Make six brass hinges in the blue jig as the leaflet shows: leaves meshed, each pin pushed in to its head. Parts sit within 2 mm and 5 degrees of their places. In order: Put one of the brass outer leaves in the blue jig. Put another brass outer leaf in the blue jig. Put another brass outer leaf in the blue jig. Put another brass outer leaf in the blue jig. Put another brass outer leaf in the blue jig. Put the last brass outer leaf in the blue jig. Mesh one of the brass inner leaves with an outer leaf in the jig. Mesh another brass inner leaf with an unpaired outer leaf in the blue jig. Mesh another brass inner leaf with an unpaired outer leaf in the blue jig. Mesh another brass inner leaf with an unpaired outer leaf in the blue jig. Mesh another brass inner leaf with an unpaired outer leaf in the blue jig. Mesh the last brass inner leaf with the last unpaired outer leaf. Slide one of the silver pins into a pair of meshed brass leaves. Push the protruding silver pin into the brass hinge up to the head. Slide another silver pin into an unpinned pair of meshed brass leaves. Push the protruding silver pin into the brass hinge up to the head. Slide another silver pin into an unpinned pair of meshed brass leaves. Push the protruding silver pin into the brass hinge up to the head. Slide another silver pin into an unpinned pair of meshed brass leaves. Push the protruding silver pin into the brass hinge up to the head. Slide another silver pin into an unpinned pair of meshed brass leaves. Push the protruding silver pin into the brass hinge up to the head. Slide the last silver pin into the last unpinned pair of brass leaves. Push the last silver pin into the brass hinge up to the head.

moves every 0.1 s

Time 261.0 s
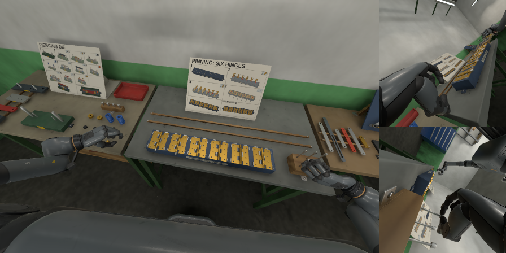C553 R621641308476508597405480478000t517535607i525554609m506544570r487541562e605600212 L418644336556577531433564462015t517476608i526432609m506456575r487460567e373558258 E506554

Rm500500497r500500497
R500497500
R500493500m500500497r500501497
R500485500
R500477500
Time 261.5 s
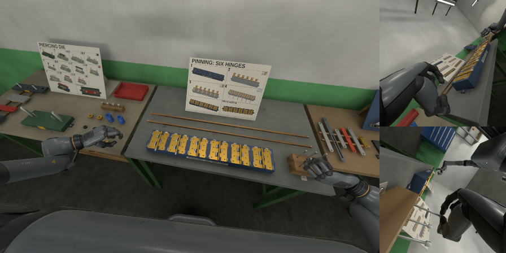C553 R621636308476508597405480478000t517535607i525554609m506544566r487542558e605599210 L418644336556577531433564462015t517476608i526432609m506456575r487460567e373558258 E506554

R498474497m500501498r500501498
R496476495
R489481490502498498500
R479486484503496496500
R472493481504494493500
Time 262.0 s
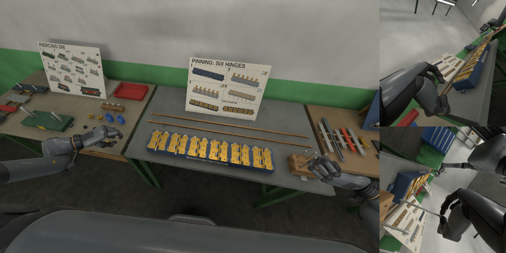C553 R614626302473507596405485474000t517535607i525554609m506545564r486542556e605594200 L418644336556577531433564462015t517476608i526432609m506456575r487460567e373558258 E506554

R467499482506491490500
R465502486508489488500
R464504488508488487500
R463504490507488487500
R462504490507488487500
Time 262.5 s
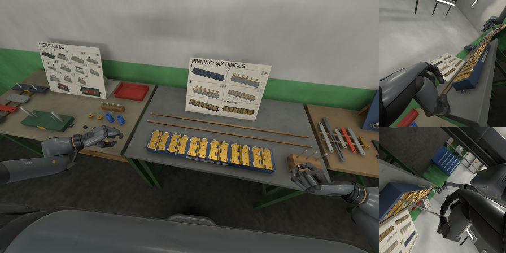C553 R594627295455504589411511455000t517535607i525554609m506545564r486542556e603591192 L418644336556577531433564462015t517476608i526432609m506456575r487460567e373558258 E506554

R460505490508488487500
R459505491508488487500
R458506493507488487500
R458507493507488487500e498500497
R458508494507488487500
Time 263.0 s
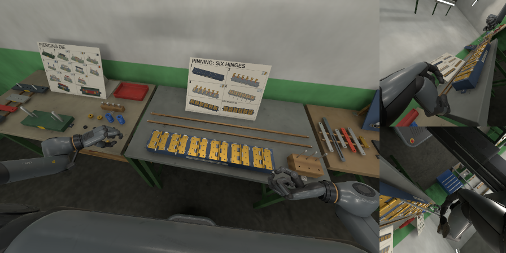C553 R571631291438505578429538441000t517535607i525554609m506545564r486542556e602589188 L418644336556577531433564462015t517476608i526432609m506456575r487460567e373558258 E506554

R458509494507488487500
R458509495507488487500
R459509496507488487500
R459510497507488487500
R459511497507488487500
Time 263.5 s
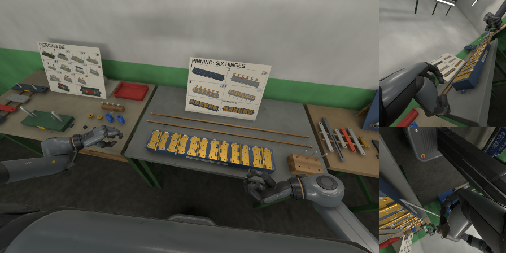C553 R548636289424512563455561435000t517535607i525554609m506545564r486542556e603590190 L418644336556577531433564462015t517476608i526432609m506456575r487460567e373558258 E506554

R461511498507489487500
R463511498508489486500
R464511499507488486500e504509520
R465511500507488487500e503512524
R466512501507488487500
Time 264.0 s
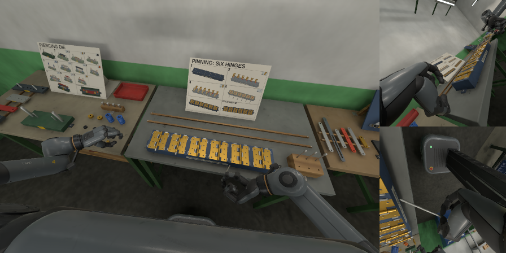C553 R528643288416524549486577438000t517535607i525554609m506545564r486542556e605594200 L418644336556577531433564462015t517476608i526432609m506456575r487460567e374558258 E506554

R468512500507489487500
R470511501507489486500
R473512502507488486500
R475512502507488487500
R477512503507488487500
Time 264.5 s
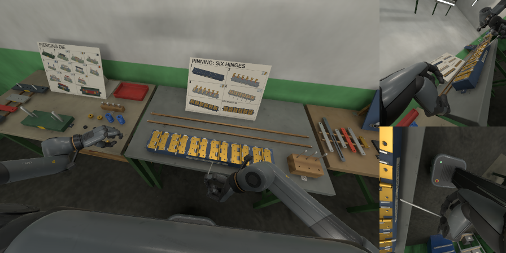C553 R513650288415539534518585450000t517535607i525554609m506545564r486542556e605601217 L418644336556577531433564462015t517476608i526432609m506456575r487460567e373558258 E506554

R480511503507488486500e488515529
R483511504507489486500
R484510505507489487500
R485509506507490489500
R488507506505493491500
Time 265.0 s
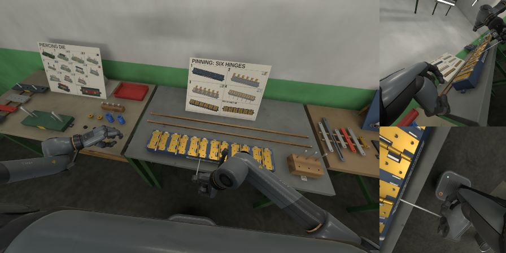C553 R504657291419554524546583467000t517535607i525554609m506545564r486542556e599608232 L418644336556577531433564462015t517476608i526432609m506456575r487460567e374558258 E506554

R491505505502496494500
R495502503501498497500
hold
hold
hold
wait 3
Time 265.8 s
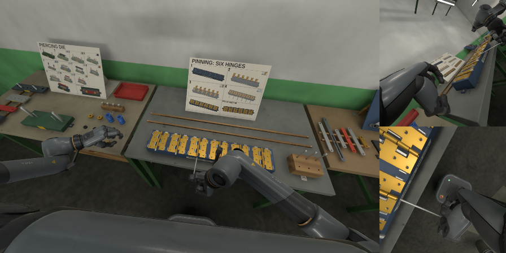C553 R502658292421557523550581470000t517535607i525554609m506545564r486542556e596610236 L418644336556577531433564462015t517476608i526432609m506456575r487460567e374558258 E506554

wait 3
R500501500
R498502500
R498502501
R499501502
R500500503
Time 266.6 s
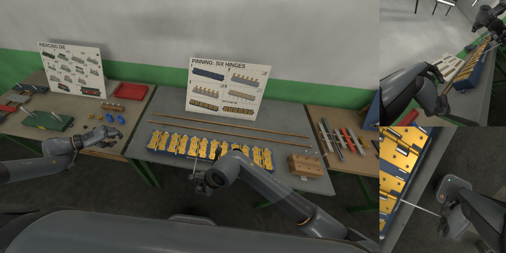C553 R502658292421557523550581470000t517535607i525554609m506545564r486542556e596610236 L418644336556577531433564462015t517476608i526432609m506456575r487460567e374558258 E506554

R501499503
R501499503
R501500502
R500500502
R500500503
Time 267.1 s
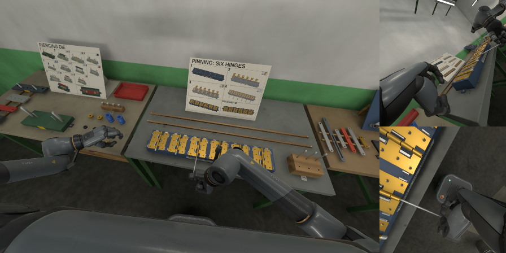C553 R502658294421557523550581470000t517535607i525554609m506545564r486542556e596610237 L418644336556577531433564462015t517476608i526432609m506456575r487460567e374558258 E506554

R501500503
R501500503
hold
R500500501
hold
hold
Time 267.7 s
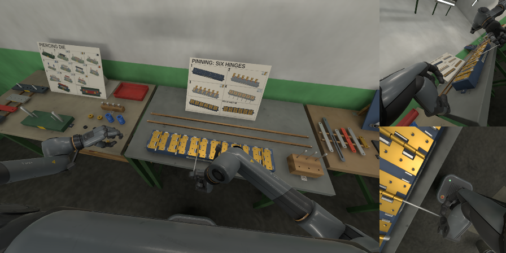C553 R502658295421557523550581470000t517535607i525554609m506545564r486542556e595610238 L418644336556577531433564462015t517476608i526432609m506456575r487460567e373558258 E506554

R501499504
R502499509
R504500516500499500500
R505500522
R506500526499499501500
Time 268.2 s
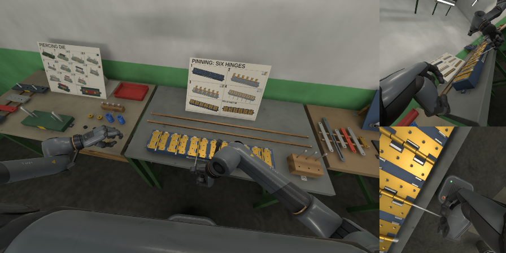C553 R504658301421557522550581470000t517535607i525554609m506545564r486542556e595610242 L418644336556577531433564462015t517476608i526432609m506456575r487460567e374558258 E506554

R506500527e495501514
R506499527e494501514
R505499525e495499514
R504499519e497498511
R503500512500499500500e498499507
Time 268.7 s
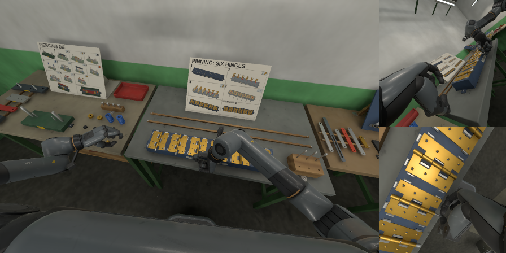C553 R507658314420557521550581470000t517535607i525554609m506545564r486542556e593609249 L418644336556577531433564462015t517476608i526432609m506456575r487460567e374558258 E506554

R501500505
hold
hold
hold
hold
Rt501503499i500496497
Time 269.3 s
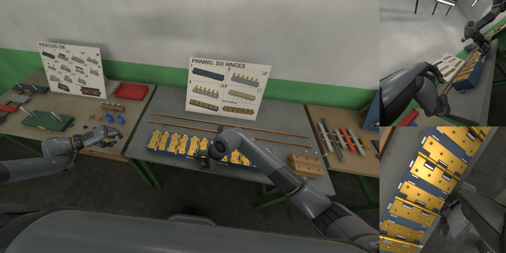C553 R507658316420557520550581470000t517535607i525554609m506545564r486542556e592609250 L418644336556577531433564462015t517476608i526432609m506456575r487460567e374558258 E506554

Rt501500500i500499500
Rt500499500i500501500
Rt500498500i500502500
Rt499497500i500503500
Rt500496500i501505500m500500501r500500501
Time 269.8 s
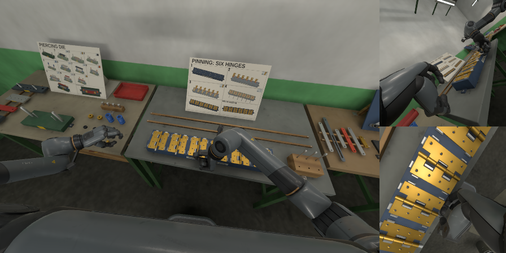C553 R507658316420557520550581470001t517533607i525556609m506545564r486542556e592609250 L418644336556577531433564462015t517476608i526432609m506456575r487460567e373558258 E506554

Rt500498500i501505500m500499505r500499505
Rm500500506r500497506
Ri500502500m500500506r500498507
Rm500500506r500499505
R500500497r500500504
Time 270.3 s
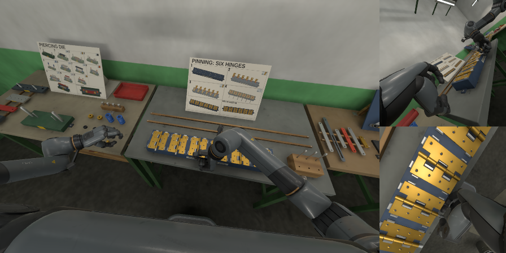C553 R507658316420557520550581470005t517531607i525561609m506544572r487540564e592609250 L418644336556577531433564462015t517476608i526432609m506456575r487460567e374558258 E506554

R499500490
R496498488m500500501
R492495490
R491494497
R492494503
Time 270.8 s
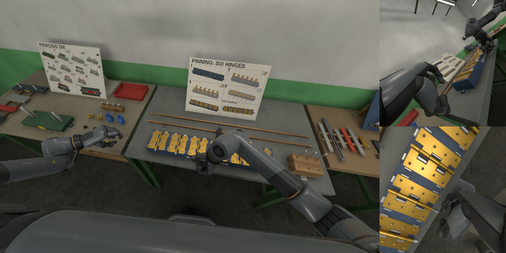C553 R504657312420557520550581470005t517531607i525561609m506544574r487540566e592610249 L418644336556577531433564462015t517476608i526432609m506456575r487460567e373558258 E506554

R496496507
R499498508
R501499507
R501500505
R501500503
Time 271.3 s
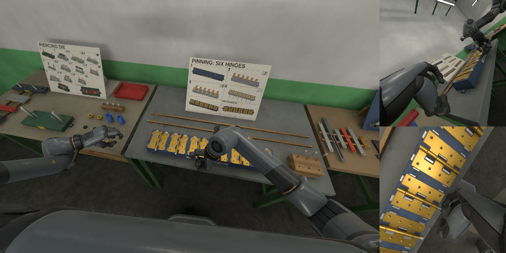C553 R503655315420557520550581470005t517531607i525561609m506544574r487540566e591609252 L418644336556577531433564462015t517476608i526432609m506456575r487460567e373558258 E506554

hold
hold
hold
R505499499500501501500t500499500i500502500
R510497497500502502500i500503500
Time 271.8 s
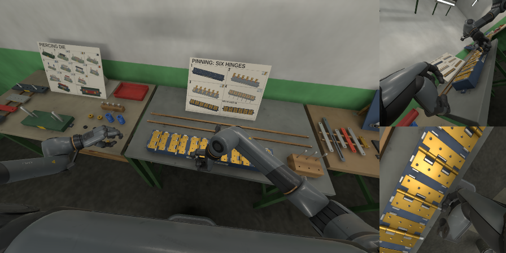C553 R504655315420556521549581470005t517531607i525562609m506544574r487540566e591609252 L418644336556577531433564462015t517476608i526432609m506456575r487460567e374558258 E506554

R517495493498504504500
R522493489496506507500
R526493488495509510500e516497466
R529493488495510512500i500499500e515496461
R533494488494511513500e515493459
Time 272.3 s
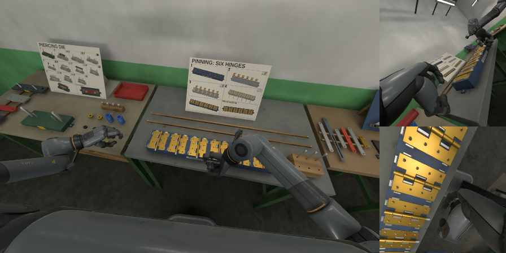C553 R517651310415545529530585457007t517530607i525564609m506544574r487540566e599607237 L418644336556577531433564462015t517476608i526432609m506456575r487460567e373558258 E506554

R534494489493512513500e513491460
R537495490493512514500e511490460
R539495490494512514500e508489461
R542495491494512513500e505489463
R543495491493512513500e502490466
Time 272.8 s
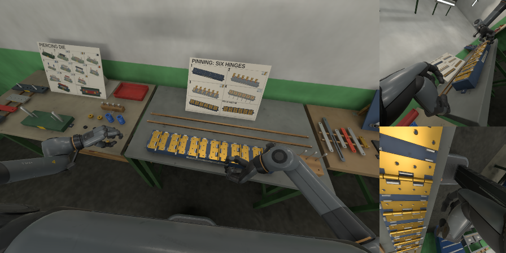C553 R536648305415530543501583444007t517530607i525563609m506544574r487540566e604602216 L418644336556577531433564462015t517476608i526432609m506456575r487460567e373558258 E506554

R545495491493512514500
R546495492494512514500
R547495492494512514500
R548496493494512514500
R549496493494512514500
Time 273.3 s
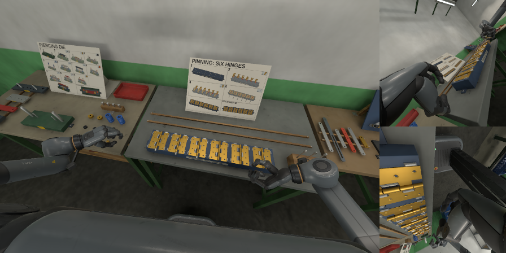C553 R563644300421514560465571438007t517530607i525563609m506544574r487540566e604597203 L418644336556577531433564462015t517476608i526432609m506456575r487460567e373558258 E506554

R548496494494512513500e496500491
R548497495493512513500
R548497495493512514500
R548497496494512514500
R547497497494512513500
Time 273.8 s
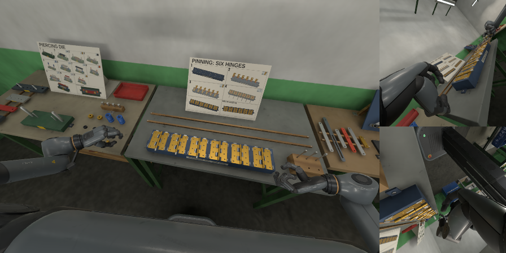C553 R590642298435504576436551442007t517530607i525563609m506544574r487540566e604596201 L418644336556577531433564462015t517476608i526432609m506456575r487460567e373558258 E506554

R546497498494512513500
R546497498494512513500
R544498499494512513500
R542498500493512513500
R540498501493512513500
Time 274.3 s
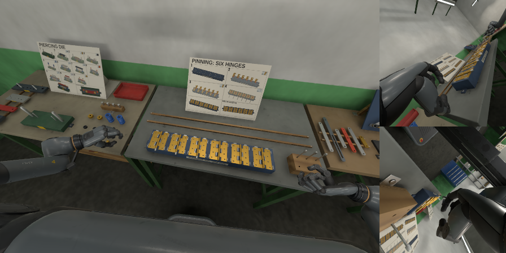C553 R614640297453500588415526454007t517530607i525563609m506544574r487540566e605597206 L418644336556577531433564462015t517476608i526432609m506456575r487460567e373558258 E506554

R538499502494512513500
R535499503494512513500
R532499503493512513500
R530500504493512513500
R527501506494512513500
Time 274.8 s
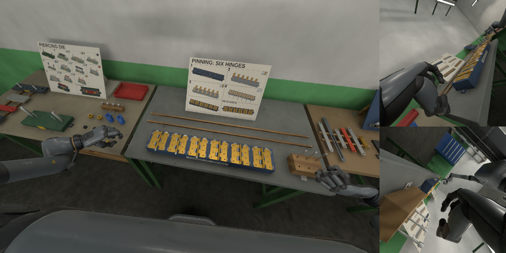C553 R632640299471502596404502471007t517530607i525563609m506544574r487540566e607599214 L418644336556577531433564462015t517476608i526432609m506456575r487460567e373558258 E506554

R524501508494512513500
R521501510494511512500
R516502513495509510500
R512503514496507507500
R508502512498504504500
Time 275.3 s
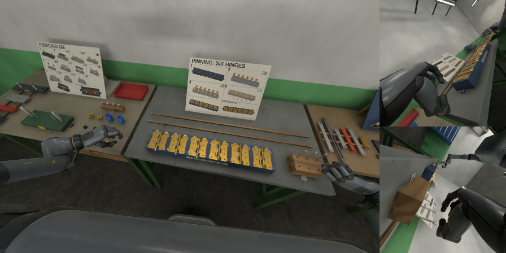C553 R643641305488507599403480490007t517530607i525563609m506544574r487540566e607600223 L418644336556577531433564462015t517476608i526432609m506456575r487460567e373558258 E506554

R505501508
R502501504500501500500
hold
hold
hold
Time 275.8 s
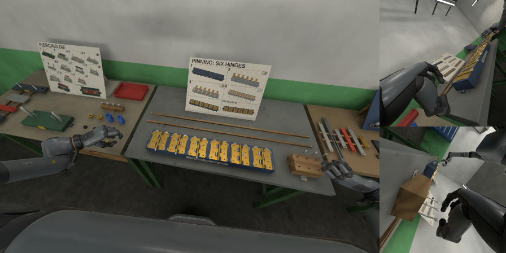C553 R644641307489507599403479491007t517530607i525563609m506544574r487540566e607600226 L418644336556577531433564462015t517476608i526432609m506456575r487460567e373558258 E506554

hold
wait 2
R500499503
R499499507
R498499511499500500500
R498500512
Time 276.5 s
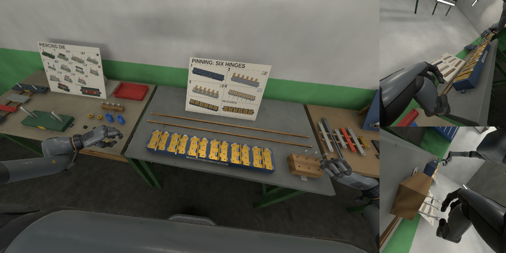C553 R643641310489507599403479491007t517530607i525563609m506544574r487540566e607600227 L418644336556577531433564462015t517476608i526432609m506456575r487460567e373558258 E506554

R498500511
R498500509
R499500507
R500500505
hold
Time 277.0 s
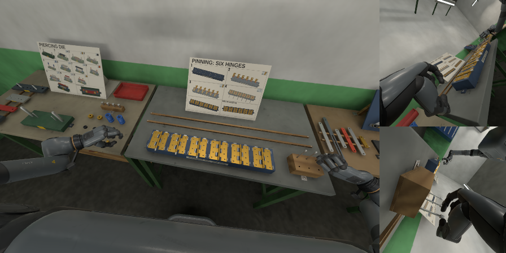C553 R643641314489508599403479491007t517530607i525563609m506544574r487540566e607601230 L418644336556577531433564462015t517476608i526432609m506456575r487460567e373558258 E506554

R500500501
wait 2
Rt500504500i499495500
hold
Ri499495500
Rt500502501i499495500
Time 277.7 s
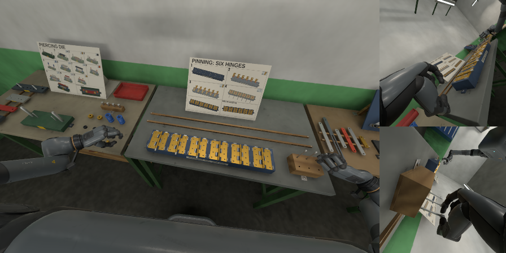C553 R643641314490508599403479491001t517533607i525558609m506544574r487540566e607600231 L418644336556577531433564462015t517476608i526432609m506456575r487460567e373558258 E506554

Rt500502500i499495500
Rt500503500i499495500
Rt500504500i500499500
Rt501501499i500498498
Rt501503498i500496497m500500498r500501498
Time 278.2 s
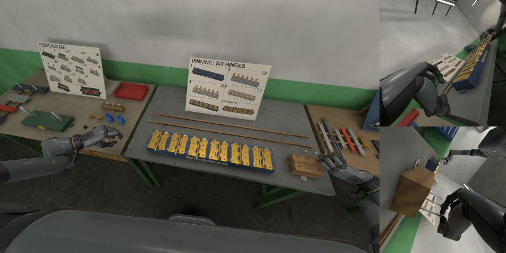C553 R643641314490508599403479491000t517536608i525555610m506544574r487540566e607601231 L418644336556577531433564462015t517476608i526432609m506456575r487460567e373558258 E506554

Rt501505496i499493495m500500497r500500497
hold
Rt501507497i499493496m500500497r500500497
Rm500500497r500500497
Rt501506498m500500497
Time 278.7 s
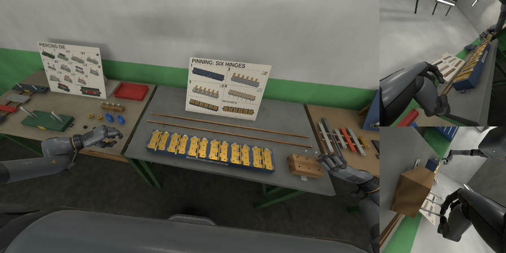C553 R643641314490508599403479491000t517535607i525554609m506544570r487540562e607600231 L418644336556577531433564462015t517476608i526432609m506456575r487460567e373558258 E506554

Rm500500497r500500497
R500497500
R500493500m500500497r500501497
R500486499
R500478499m500500497
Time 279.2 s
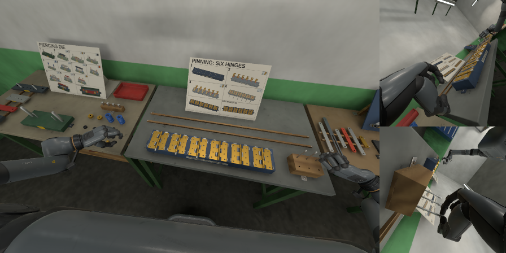C553 R643639315490508599403479491000t517535607i525554609m506544566r487541558e607600227 L418644336556577531433564462015t517476608i526432609m506456575r487460567e373558258 E506554

R499474498m500501498r500501499
R497475495e499498480
R494480488501499498500e497499477
R488487479502497496500
R482493475503494494500
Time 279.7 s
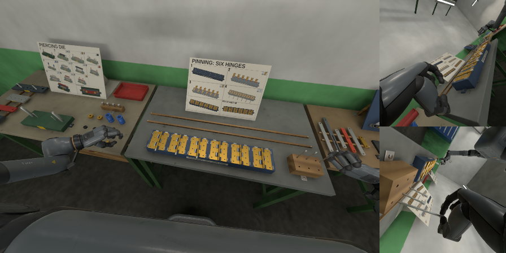C553 R641627311489508599402482490000t517535607i525554609m506545564r487542557e607599214 L418644336556577531433564462015t517476608i526432609m506456575r487460567e373558258 E506554

R478498476505491491500
R477502480506489489500
R476504483506488488500
R476504485506488487500
R475504485507488487500
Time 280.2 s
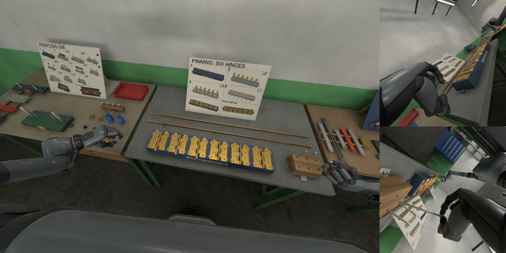C553 R627627299471502596405504470000t517535607i525554609m506545564r487542557e605597204 L418644336556577531433564462015t517476608i526432609m506456575r487460567e373558258 E506554

R475504485506488487500
R475505485506487487500
R476506486506487487500
R476507487506488487500
R476508488506488487500
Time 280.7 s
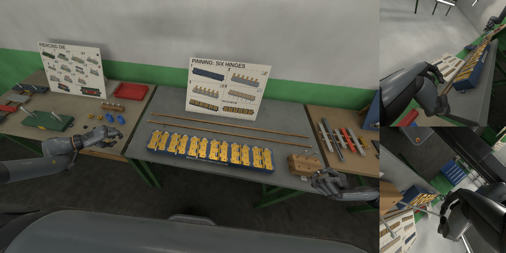C553 R614630292452501588416528454000t517535607i525554609m506545564r487542557e605594198 L418644336556577531433564462015t517476608i526432609m506456575r487460567e373558258 E506554

R476508488506488487500
R476508489506488487500
R477508489506488487500
R478509490506488487500
R478510490506488487500
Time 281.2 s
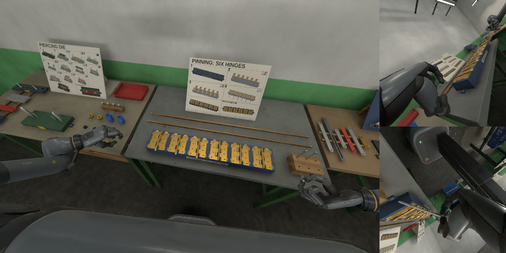C553 R599635285433507574440554441000t517535607i525554609m506545564r487542557e604590192 L418644336556577531433564462015t517476608i526432609m506456575r487460567e373558258 E506554

R479511491506488488500
R480511492506488487500
R481511492505489487500
R482511493505489487500
R483511493506488487500
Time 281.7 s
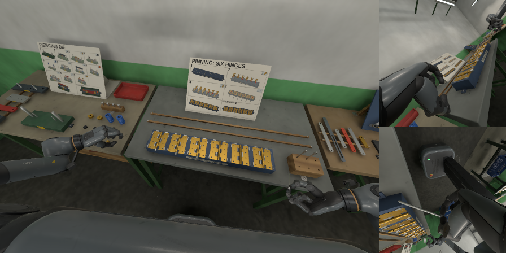C553 R588641280421517559469572438000t517535607i525554609m506545564r487542557e604587189 L418644336556577531433564462015t517476608i526432609m506456575r487460567e373558258 E506554

R484511494506488487500
R485511495506488487500
R486511496506488487500
R488511497506489487500
R490511497506489487500
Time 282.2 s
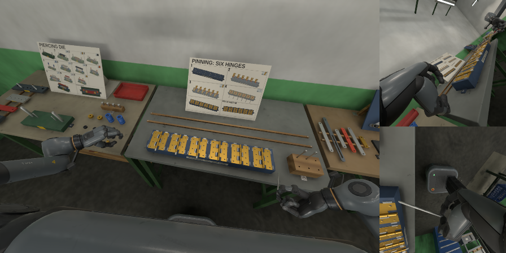C553 R580648277415531544501582443000t517535607i525554609m506545564r487542557e605584187 L418644336556577531433564462015t517476608i526432609m506456575r487460567e373558258 E506554

R491511498506488487500
R493511499506488487500
R495511500506489487500
R496510500506489487500
R496510501506489487500e503499503
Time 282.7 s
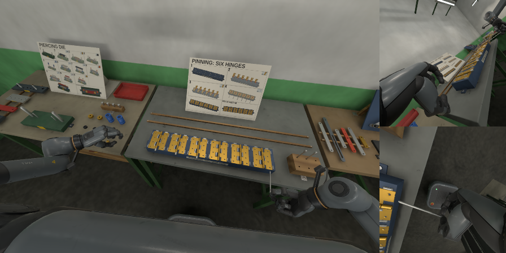C553 R577654276416546531529584455000t517535607i525554609m506545564r487542557e607582188 L418644336556577531433564462015t517476608i526432609m506456575r487460567e373558258 E506554

R497509503505490488500
R497507504504492491500
R498504504502495495500
R499502502501498498500
hold
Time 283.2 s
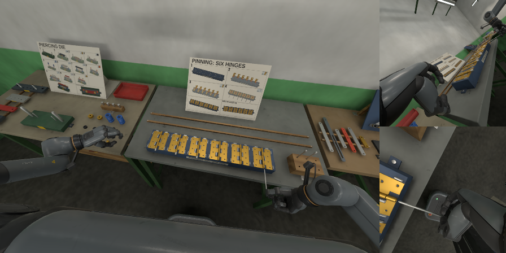C553 R576658277421557522549581467000t517535607i525554609m506545564r487542557e609582191 L418644336556577531433564462015t517476608i526432609m506456575r487460567e373558258 E506554

hold
hold
hold
hold
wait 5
R499502500
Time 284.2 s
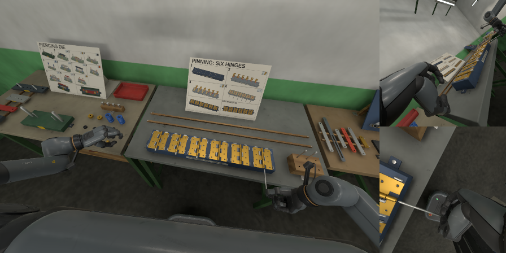C553 R576658277421557522549581467000t517535607i525554609m506545564r487542557e609582191 L418644336556577531433564462015t517476608i526432609m506456575r487460567e373558258 E506554

R499503501
R500502502
R501500503
R501499503
R501500503
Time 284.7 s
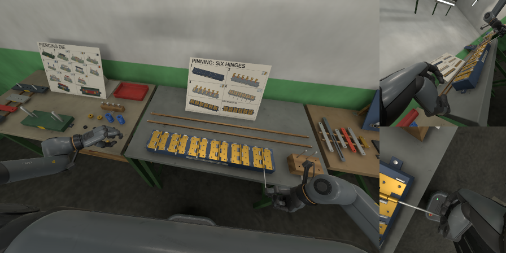C553 R576659278421557522549581467000t517535607i525554609m506545564r487542557e609582192 L418644336556577531433564462015t517476608i526432609m506456575r487460567e373558258 E506554

R500500503
R500500503
R501500503
R501500503
hold
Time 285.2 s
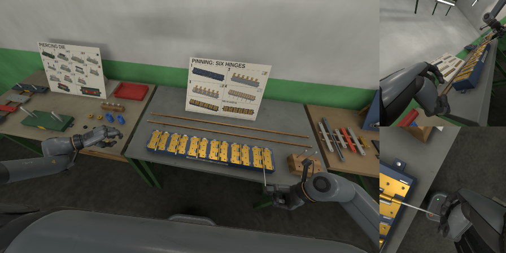C553 R576659280421557522549581467000t517535607i525554609m506545564r487542557e609583193 L418644336556577531433564462015t517476608i526432609m506456575r487460567e373558258 E506554

hold
hold
R501499503
R502499508
R503499516499500500500
R504499523498500500500t502506498i499492495r500501499
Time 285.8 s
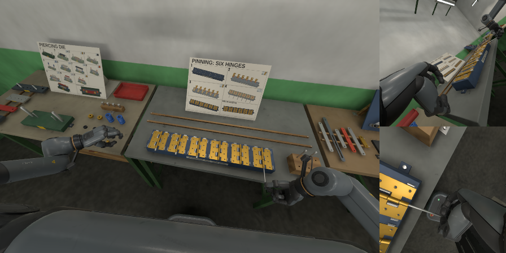C553 R577658285421557522549581466000t517535607i525554609m506545564r487542557e611585197 L418644336556577531433564462015t517476608i526432609m506456575r487460567e374558258 E506554

R505499528
R505499528499500501500
R505498527499499501500e501512526
R505498525499499500500e501511525
R504499519e501507519
